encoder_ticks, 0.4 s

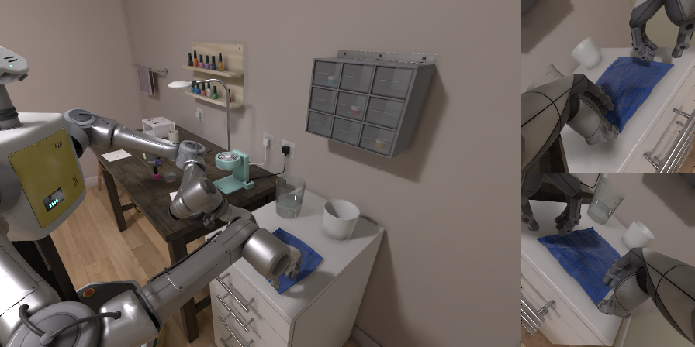R joints 58 48 -50 85 81 -57 -13, 758 -201 21, 3 4 -100, 60 80 5, 32, tips 15 26 134, 25 75 135, 6 75 135, -11 75 131. L joints 70 20 -74 98 32 -99 101, 657 -58 23, 4 1 -100, -97 -24 -4, 31, tips 15 -27 134, 25 -74 135, 6 -74 135, -11 -75 131. Torso joints 565. Camera 642 -680 603, 9 88 -46, 100 -9 3
2708,2600,1477,3014,2975,1403,1898,32,15,26,134,25,75,135,6,75,135,-11,75,131,2840,2274,1211,3167,2416,924,3194,31,15,-27,134,25,-74,135,6,-74,135,-11,-75,131,565

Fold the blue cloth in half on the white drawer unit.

2683,2583,1470,2998,2960,1428,1882,32,14,26,134,24,75,136,6,75,135,-11,75,131,2812,2265,1188,3144,2383,953,3200,31,15,-27,134,24,-75,136,6,-74,135,-11,-75,131,565
